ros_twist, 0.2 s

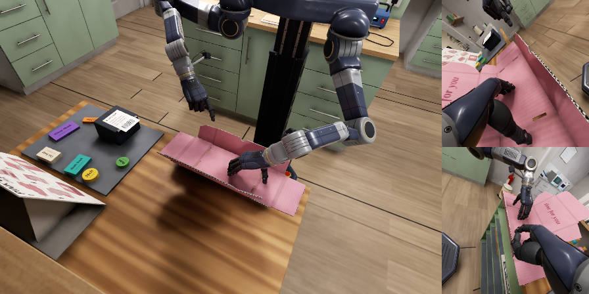R 375 -193 956, -3 10 -99, 56 83 6, 0, tips 33 78 95, 29 110 121, 6 40 64, -10 38 59, -22 37 55. L 514 66 874, 9 -2 -100, -4 100 -3, 96, tips 15 13 122, 21 -106 124, 4 -107 125, -13 -107 122, -28 -103 103. Base. Camera 1065 196 1609, -62 -27 -73, -44 90 4

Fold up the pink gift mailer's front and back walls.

right_twist: {linear: {x: 0.128, y: -0.209, z: 0.012}, angular: {x: 0.62, y: 0.93, z: -0.69}}
right_gripper: {position: 0.000}
right_thumb: {thumb_x: 0.000, thumb_y: 0.000, thumb_z: 0.000}
right_index: {index_x: 0.000, index_y: 0.000, index_z: 0.000}
right_middle: {middle_x: 0.000, middle_y: 0.000, middle_z: 0.000}
right_ring: {ring_x: 0.000, ring_y: 0.000, ring_z: 0.000}
right_little: {little_x: 0.000, little_y: 0.000, little_z: 0.000}
left_twist: {linear: {x: -0.002, y: 0.000, z: 0.001}, angular: {x: 0.00, y: 0.00, z: 0.00}}
left_gripper: {position: 0.089}
left_thumb: {thumb_x: 0.000, thumb_y: 0.000, thumb_z: 0.000}
left_index: {index_x: 0.000, index_y: 0.000, index_z: 0.000}
left_middle: {middle_x: 0.000, middle_y: 0.000, middle_z: 0.000}
left_ring: {ring_x: 0.000, ring_y: 0.000, ring_z: 0.000}
left_little: {little_x: 0.000, little_y: 0.000, little_z: 0.000}
cmd_vel: {linear: {x: 0.000, y: 0.000}, angular: {z: 0.00}}
